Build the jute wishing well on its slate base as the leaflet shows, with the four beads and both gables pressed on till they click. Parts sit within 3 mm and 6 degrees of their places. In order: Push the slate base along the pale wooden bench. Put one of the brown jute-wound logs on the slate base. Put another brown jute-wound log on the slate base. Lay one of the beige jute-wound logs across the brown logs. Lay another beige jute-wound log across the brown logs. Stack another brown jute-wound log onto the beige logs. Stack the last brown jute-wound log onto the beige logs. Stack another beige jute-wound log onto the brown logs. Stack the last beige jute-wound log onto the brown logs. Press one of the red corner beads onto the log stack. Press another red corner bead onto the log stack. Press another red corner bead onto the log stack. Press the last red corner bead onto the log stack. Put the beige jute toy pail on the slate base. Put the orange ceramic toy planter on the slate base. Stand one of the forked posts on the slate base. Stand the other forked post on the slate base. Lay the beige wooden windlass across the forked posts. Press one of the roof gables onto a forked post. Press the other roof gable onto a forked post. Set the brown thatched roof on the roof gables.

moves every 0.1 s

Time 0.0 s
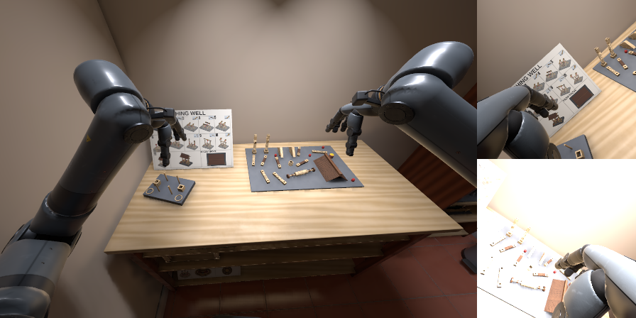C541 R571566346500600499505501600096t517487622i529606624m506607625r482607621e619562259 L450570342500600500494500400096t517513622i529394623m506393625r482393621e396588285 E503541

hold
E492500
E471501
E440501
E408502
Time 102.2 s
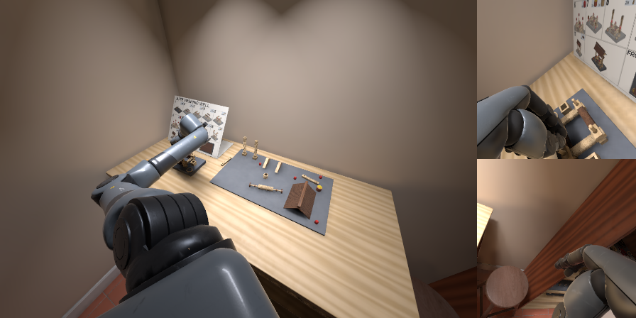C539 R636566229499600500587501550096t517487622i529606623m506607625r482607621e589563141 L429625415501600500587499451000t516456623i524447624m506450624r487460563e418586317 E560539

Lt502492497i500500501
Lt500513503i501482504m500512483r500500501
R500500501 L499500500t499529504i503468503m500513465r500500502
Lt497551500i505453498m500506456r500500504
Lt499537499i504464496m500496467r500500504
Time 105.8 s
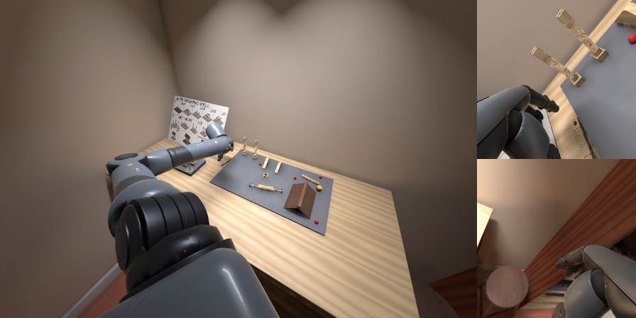C539 R636566229499600500587501550096t517487622i529606623m506607625r482607621e589563141 L480635427480597512450501413066t517509623i529398625m506457575r487460566e424576328 E560539

hold
L500508500
L500516499
L500519499499500500500e503505501
L500519500e504504502
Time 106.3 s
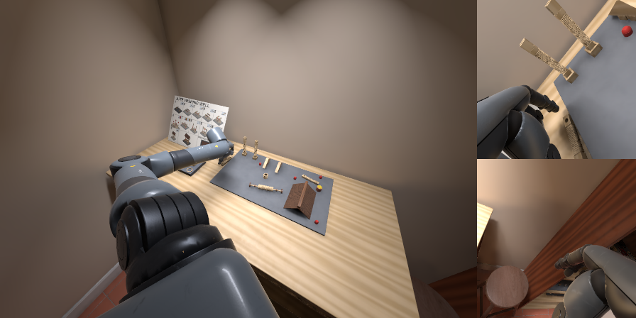C539 R636566229499600500587501550096t517487622i529606623m506607625r482607621e589563141 L480641426480597511450500413066t517509623i529398625m506457575r487460566e424578328 E560539

L500516500
L500512499
R500500500 L500507499
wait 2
L500500500
Lt500494501i500503500
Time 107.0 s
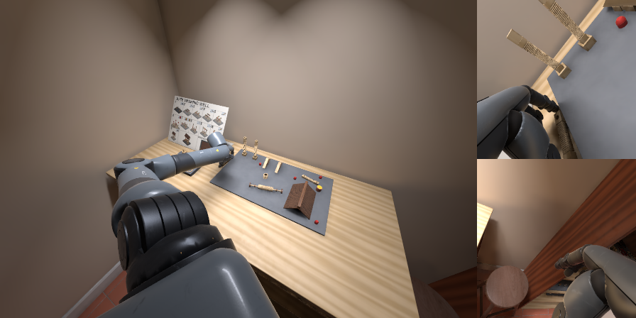C539 R636567229499600500587501550096t517487622i529606623m506607625r482607621e589563141 L481646426480597511450500413066t517509623i529398625m506457575r487460566e426581328 E560539

Lt500492501i500505500
hold
Lt500496500i500504500
Lt500497500i500505500
Lt500496500i500506500
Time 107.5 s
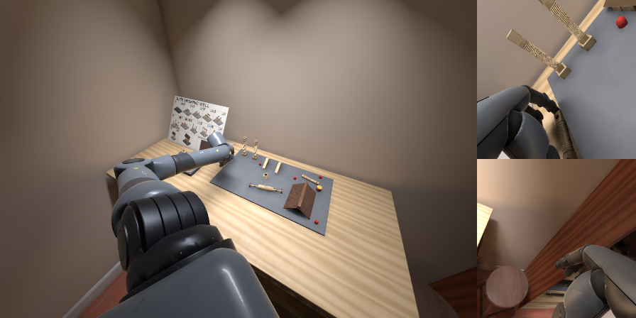C539 R636567229499600500587501550096t517487622i529606623m506607625r482607621e589563141 L481646426480597512450500413055t517502624i528403625m506457575r487460566e426581328 E560539

Lt500495501i500505501
Lt500489501i499511502m500500497r500500497
Lt500483501i499516502
Lm500500497r500500497
Lt502484501i499517501m500500497r500500497
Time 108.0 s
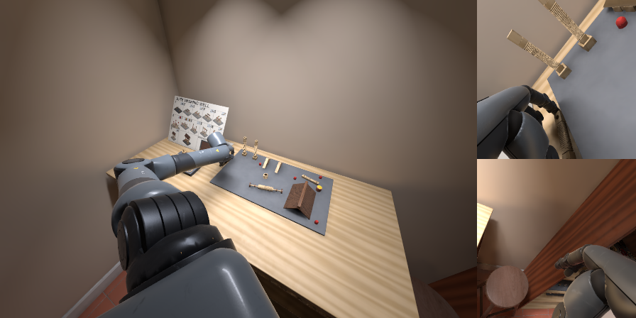C539 R636567229499600500587501550096t517487622i529606623m506607625r482607621e589563141 L481646426480597512450500413052t516500624i528405625m506456572r487460564e426581328 E560539

Lm500500497r500500497
Lm500500497
Lm500500497r500500497
hold
L500496500m500500497r500499497
